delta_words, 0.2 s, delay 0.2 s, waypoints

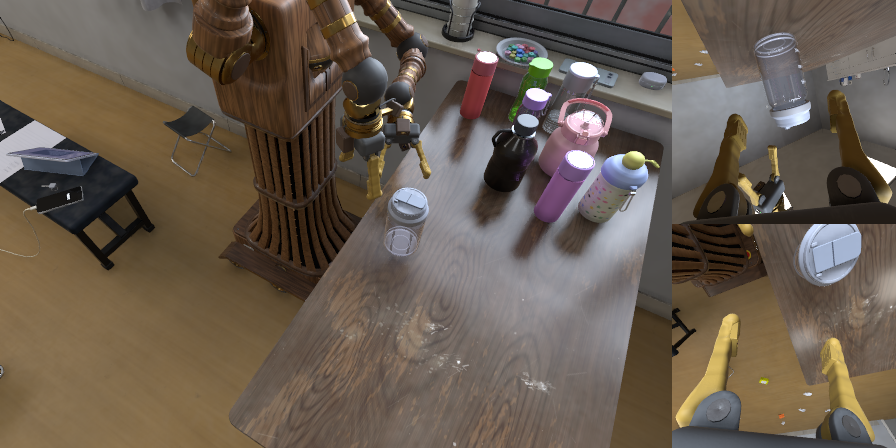R 45 611 576, 1 100 0, 45 -1 -89, 100. L 157 741 701, 0 34 -94, 100 0 -1, 100. Camera 862, 0 80 60, 100 0 0

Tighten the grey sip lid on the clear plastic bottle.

R left 17 up 5 near 1 ccw 4 tipleft 1 L right 0 tipaway 0
